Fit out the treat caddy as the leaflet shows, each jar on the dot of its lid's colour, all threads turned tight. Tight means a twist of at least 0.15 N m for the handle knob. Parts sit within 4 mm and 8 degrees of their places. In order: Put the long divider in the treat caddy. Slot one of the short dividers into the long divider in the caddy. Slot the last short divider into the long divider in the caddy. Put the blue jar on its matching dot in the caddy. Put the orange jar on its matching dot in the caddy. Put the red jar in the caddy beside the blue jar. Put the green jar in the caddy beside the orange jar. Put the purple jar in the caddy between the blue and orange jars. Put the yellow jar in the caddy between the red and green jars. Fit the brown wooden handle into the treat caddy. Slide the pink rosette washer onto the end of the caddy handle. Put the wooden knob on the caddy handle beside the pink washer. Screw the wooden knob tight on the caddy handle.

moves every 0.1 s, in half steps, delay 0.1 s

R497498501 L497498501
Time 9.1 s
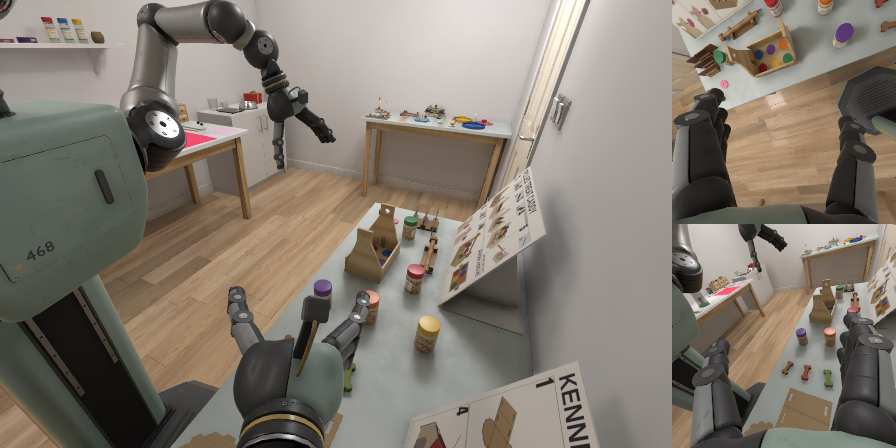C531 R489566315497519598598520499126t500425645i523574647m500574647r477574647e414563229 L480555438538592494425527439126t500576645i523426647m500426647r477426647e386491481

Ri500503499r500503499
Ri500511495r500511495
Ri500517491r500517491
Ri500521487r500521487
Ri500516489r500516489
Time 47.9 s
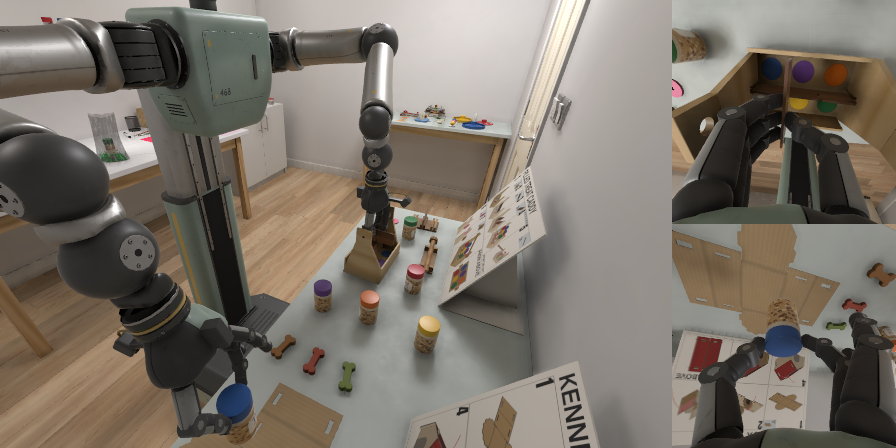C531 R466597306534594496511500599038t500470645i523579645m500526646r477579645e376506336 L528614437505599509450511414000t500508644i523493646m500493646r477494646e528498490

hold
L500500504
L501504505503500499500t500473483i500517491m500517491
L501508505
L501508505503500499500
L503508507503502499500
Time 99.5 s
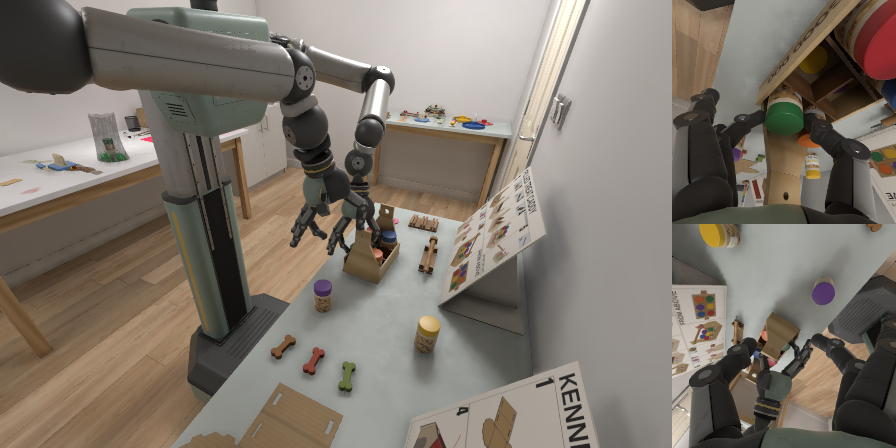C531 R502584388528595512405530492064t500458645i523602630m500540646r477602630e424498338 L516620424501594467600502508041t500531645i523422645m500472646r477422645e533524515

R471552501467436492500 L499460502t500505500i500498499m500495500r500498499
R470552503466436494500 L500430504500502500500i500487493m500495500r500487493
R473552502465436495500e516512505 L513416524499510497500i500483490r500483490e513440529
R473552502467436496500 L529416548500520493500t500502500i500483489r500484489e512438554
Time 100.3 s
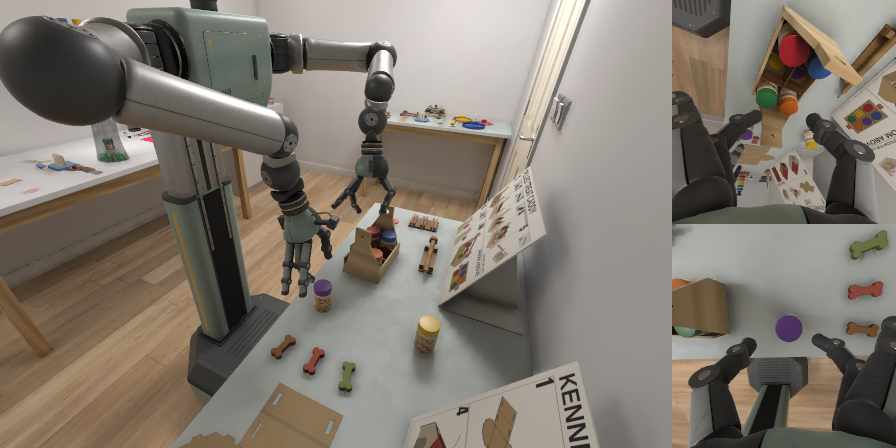C531 R491608388532594493460507409065t500458645i523602630m500541646r477602630e428506339 L527595440502594466598493484051t500536645i523401632m500467646r477399631e536507532

R492516502490482501500 L555482590499534486500r500496496
L556496593502530485500r500496496
R497498501500500500500 L556506596505528484500i500496496e475490576
L557512594505528484500i500496496r500496496
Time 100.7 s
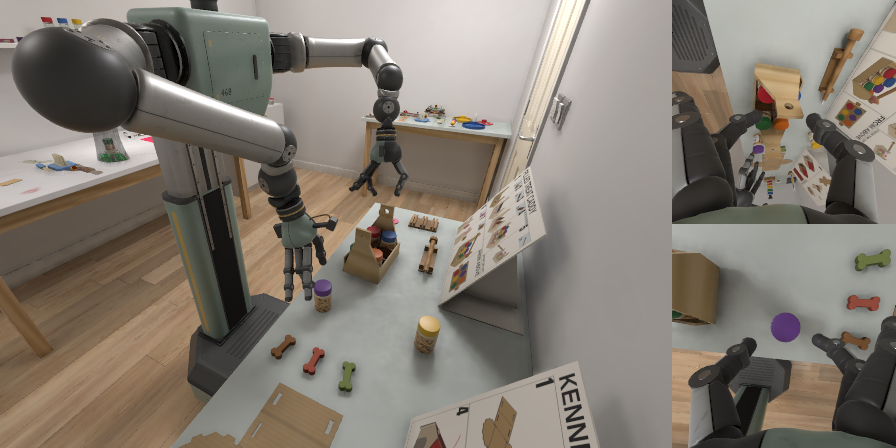C531 R490611388533594490471500404065t500458645i523602630m500541646r477602630e430508340 L540592460504594466590482461051t500536645i523400632m500467646r477401632e532504554

R498498499 L557516594503528483500r500496496
L554518592503528483500
L543514575505522484500
L530510554505516489500
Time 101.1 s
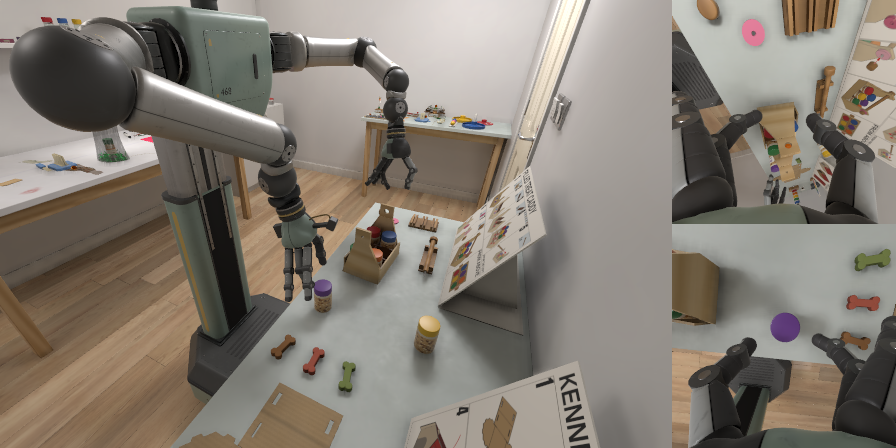C531 R490611388533594490471500404065t500458645i523602630m500541646r477602630e430508340 L552596480509594467577473443051t500536645i523400632m500467646r477401632e524504570

L517504527
L503500507
L497498498501500498500
hold
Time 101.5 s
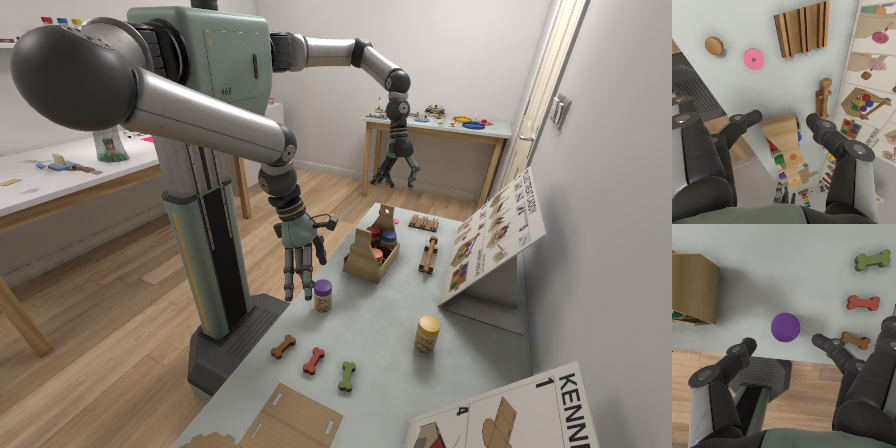C531 R490611388533594490471500404065t500458645i523602630m500541646r477602630e430508340 L556597485510594468573471438051t500536645i523400632m500467646r477401632e522505574

hold
L497498501
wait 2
R499500502
hold
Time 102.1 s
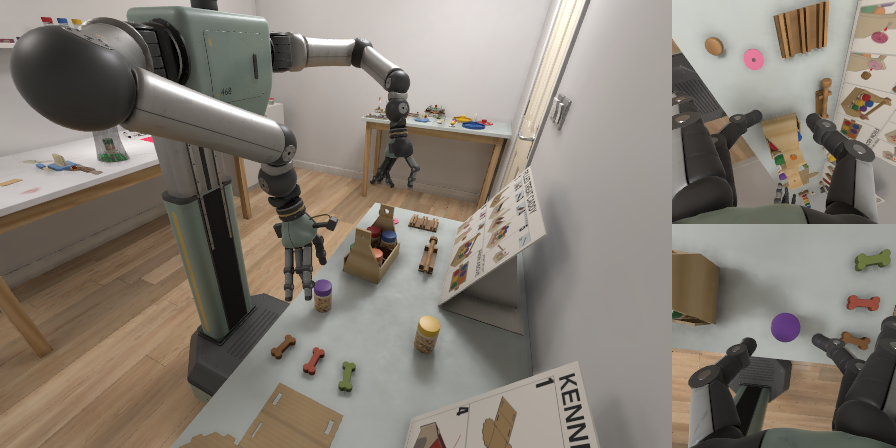C531 R490611388533594490471500404065t500458645i523602630m500541646r477602630e430508340 L556597485511594468573471438051t500536645i523400632m500467646r477401632e522505574

hold
hold
R500516496t500504500m500496500
R505534491t500507500m500493500
R507540493t500510500m500490500
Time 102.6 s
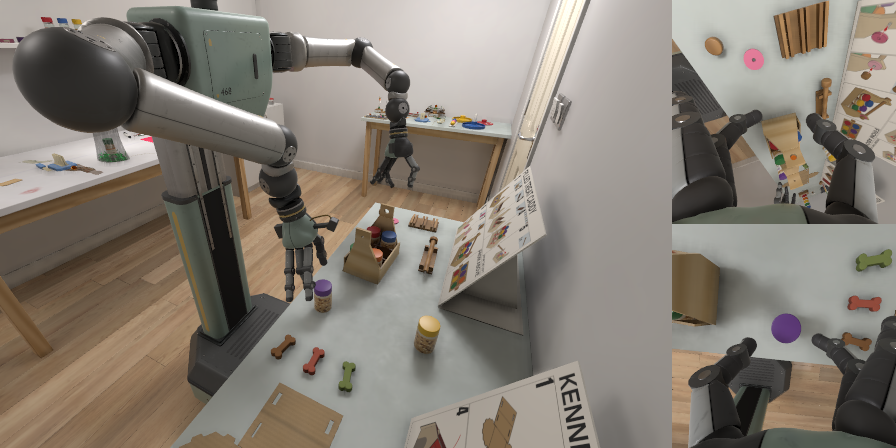C531 R490613388533594490471500404064t500458645i523602630m500540646r477602630e430509340 L556597485511594468573471438051t500536645i523400632m500467646r477401632e522505574

R510536495498498499500t500511500m500489500
R508530498t500508499i500499501m500489498
R505520499t500501500i500501499m500500501
Rt500501500m500501500
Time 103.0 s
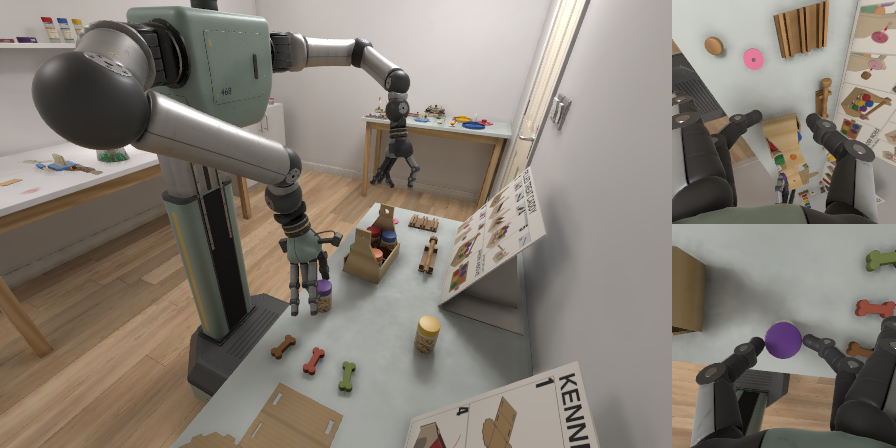C531 R493621386533594490472500404042t500469645i523602630m500528646r477602630e431514341 L556597485511594468573471438051t500536645i523400632m500467646r477401632e522505574

R498502499t500508499i500499501m500488498r500499501
Rt500518495i500495505m500473491r500496503
Rt500526491i500494505m500462483r500493506
Rt500522492i500494505m500468486r500494505
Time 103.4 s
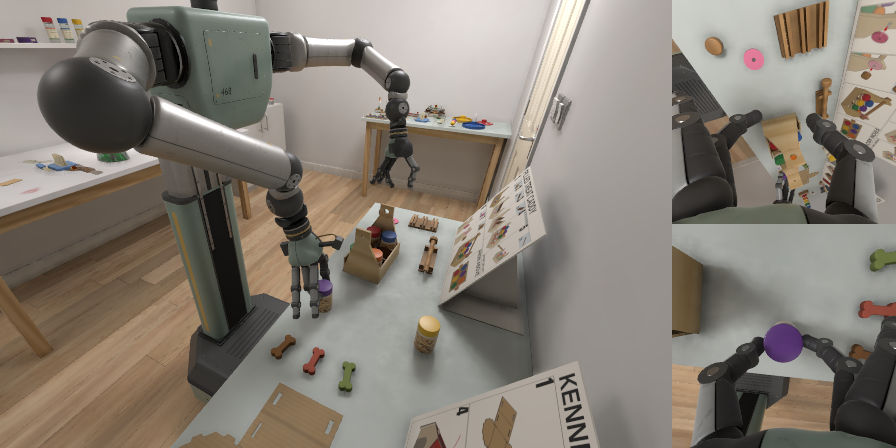C531 R493622386533594490472500404038t500471645i523601630m500526646r477601631e432515341 L556597485511594468573471438051t500536645i523400632m500467646r477401632e522505574

Rt500520494i500494505m500472489r500494505
Rt500517496i500494505m500476492r500493505
Rt500515496i500493505m500478493r500494504
R498496499t500513497m500481495
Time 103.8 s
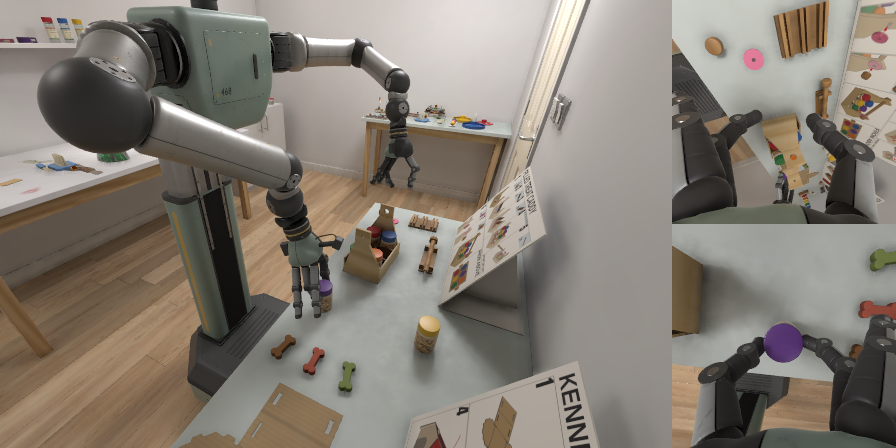C531 R493622386533594490472500404037t500471644i523594636m500526646r477593637e432515341 L556597485511594468573471438051t500536645i523400632m500467646r477401632e522505574

R498480499t500512497m500483495r500496503
R497462501503506499500t500511498i500497502m500484496r500495503
R499442502513528501500t500510498i500497502m500485496r500496502
R500432504524552503500t500509498m500486496r500499500e496464495
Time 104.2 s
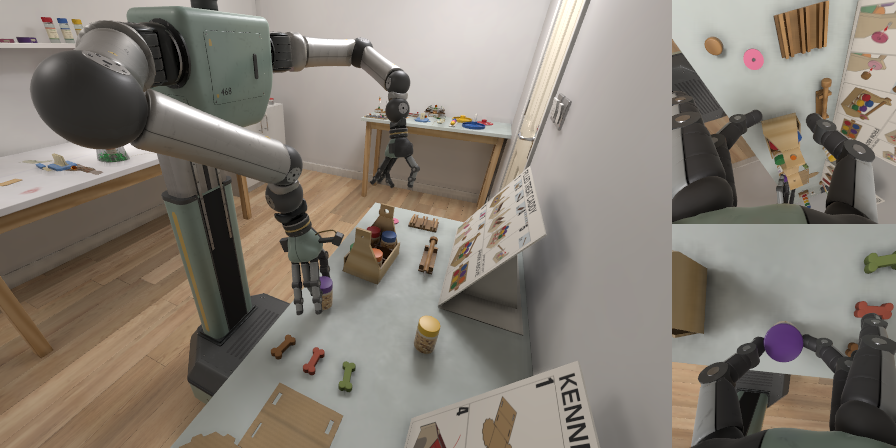C531 R493618386533594490470501405038t500471645i523588640m500527646r477588641e431512340 L556597485511594468573471438051t500536645i523400632m500467646r477401632e522505574

R504438505530570504500i500499500m500487496r500498501e502466501
R509454505531578507500t500508498m500488497r500496502
R511468505528580508500i500499500
R511474505525580508500i500496502
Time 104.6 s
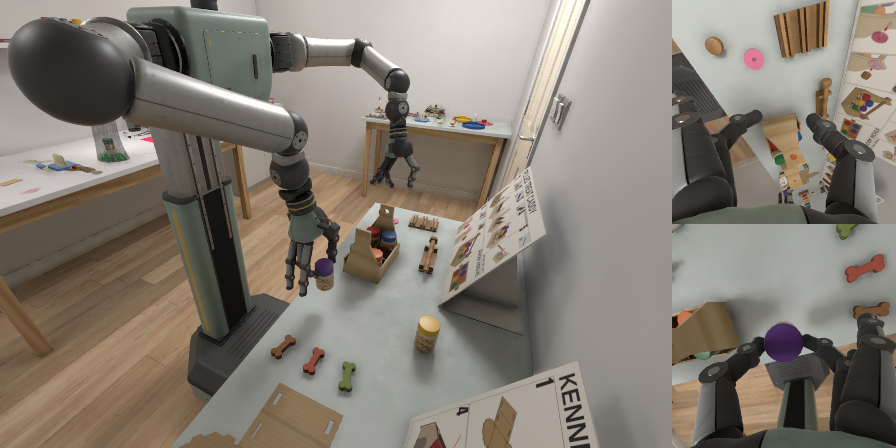C531 R494606387527596496429516431038t500471645i523586642m500527646r477584643e430506340 L556597485511594468573471438051t500536645i523400632m500467646r477401632e522505574

R513478506523582509500i500495502r500498501
R516478508522584511500i500495502r500498501
R518482509519584511500i500496502r500498501
R521484508517584510500e533498515
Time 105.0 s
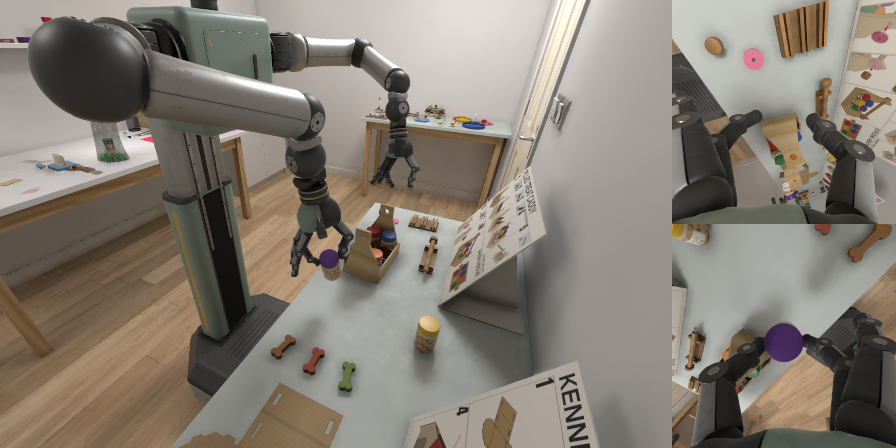C531 R497601389518598500402518489038t500471645i523581644m500527647r477581644e434506341 L556597485511594468573471438051t500536645i523400632m500467646r477401632e522505574

R524486507514582511500e532498517
R525488508514582511500e535490519 Le501502498
R529490511514584511500e536484522 Le502492497
R530490509513584510500e532490520
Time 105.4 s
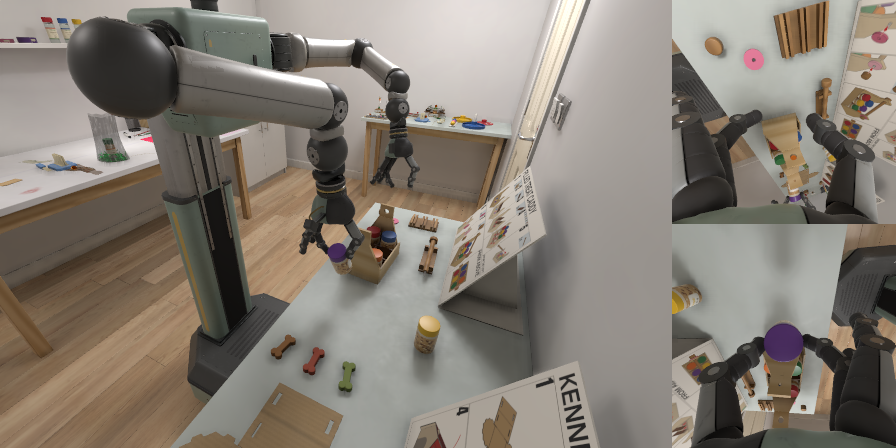C531 R502598391510599503415507551038t500471645i523579645m500527647r477580645e441505345 L556597485511594468573471438051t500536645i523400632m500467646r477401632e522505574

R531492510513584510500e531488519
R536490510514584508500e526496516
R538488511515584507500e519512511
R538488514516584505500e514516511
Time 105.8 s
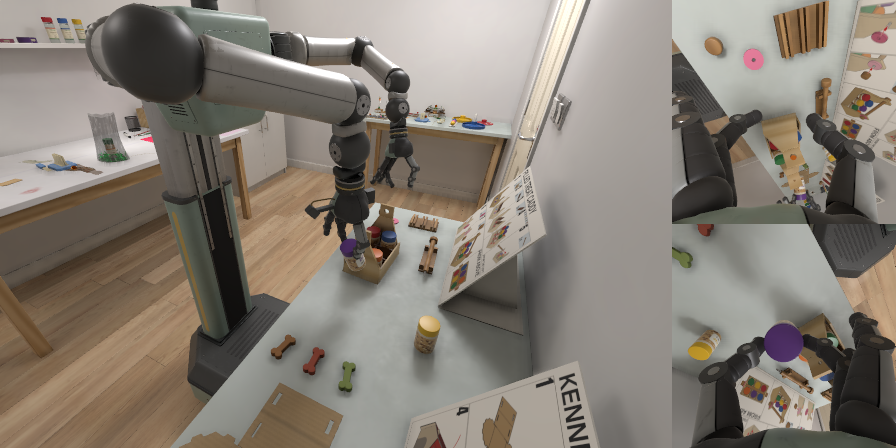C531 R510596393506599509462494592038t500471645i523579645m500527647r477580645e447503349 L556597485511594468573471438051t500536645i523400632m500467646r477401632e522504574

R542484516517584503500
R541484518517584503500
R541482521517584506500
R542480528517582506500
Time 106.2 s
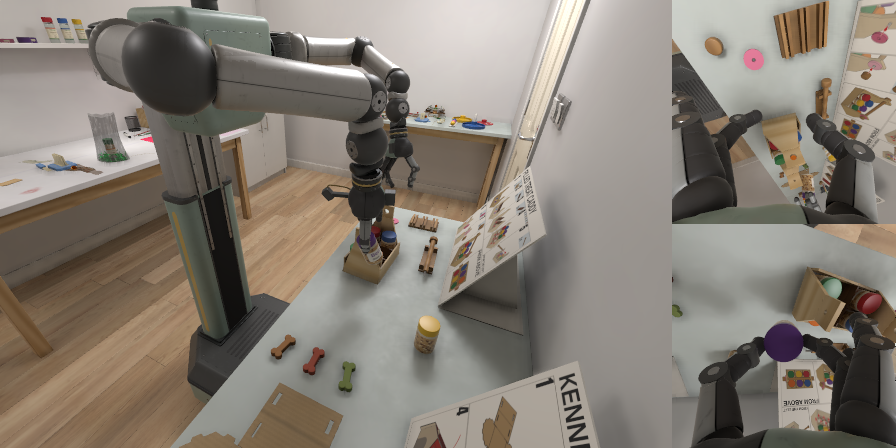C531 R521593397510598517533480592038t500471645i523579645m500527647r477580645e451508352 L556597485511594468573471438051t500536645i523400632m500467646r477401632e522504574

R539480536517582506500
R535484542519584507500e520512517
R529490548522584511500e523500519
R523496551522582514500e522510521
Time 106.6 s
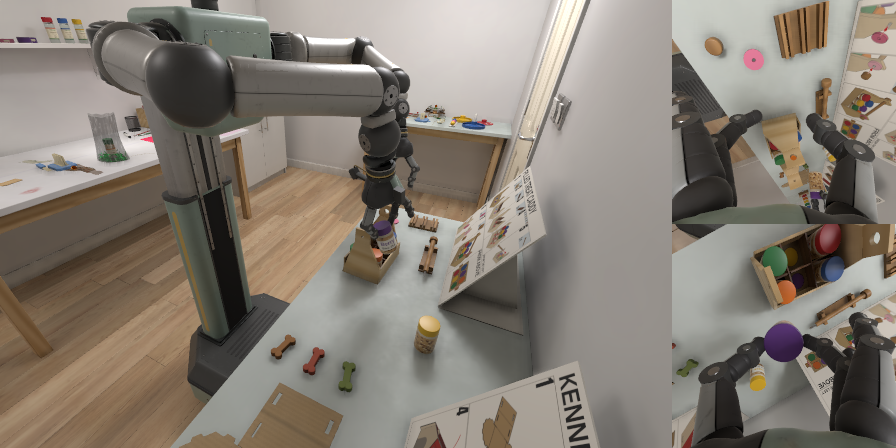C531 R529590404516596522577474558038t500471645i523579645m500527647r477580645e454510354 L556597485511594468573471438051t500536645i523400632m500467646r477401632e522504574

R516506554523580516500e521528522
R509516557523580519500e520538524
R503524556521580522500e521540527
R500526554519578523500
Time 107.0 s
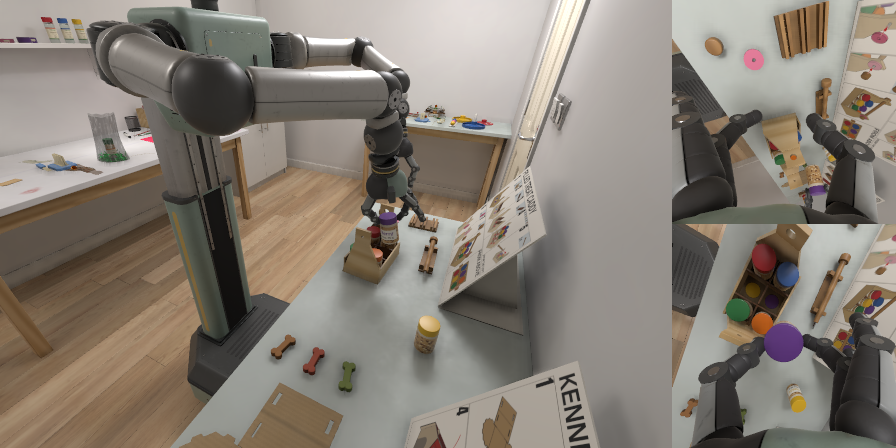C531 R534592418519594528598483490038t500471645i523579645m500527647r477580645e459517361 L556597485511594468573471438051t500536645i523400632m500467646r477401632e522504574

R497524543515562518500
R496518530511544513500
R495510516506524509500
hold
